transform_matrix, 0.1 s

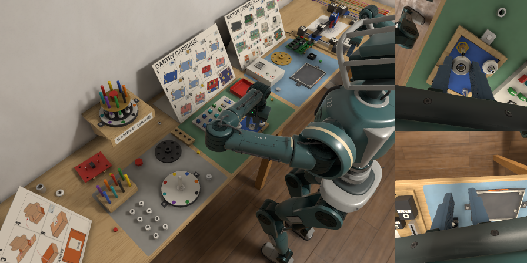R 258 -561 1003, 0 1 -100, -17 99 1, 25. L 366 83 923, 1 1 -100, 94 33 1, 29. Base. Camera -35 861 1946, 42 -46 -78, -74 -68 0
right matrix: -0.985 -0.172 -0.001 0.258 -0.172 0.985 0.006 -0.561 0.000 0.006 -1.000 1.003; gripper: 0.025
left matrix: -0.329 0.944 0.012 0.366 0.944 0.329 0.009 0.083 0.004 0.014 -1.000 0.923; gripper: 0.029
base: 0.000 0.000 0.000

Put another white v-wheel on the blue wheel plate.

right matrix: -0.985 -0.172 -0.001 0.258 -0.172 0.985 0.006 -0.561 0.000 0.006 -1.000 1.004
left matrix: -0.332 0.943 0.012 0.364 0.943 0.332 0.007 0.092 0.003 0.014 -1.000 0.913; gripper: 0.000
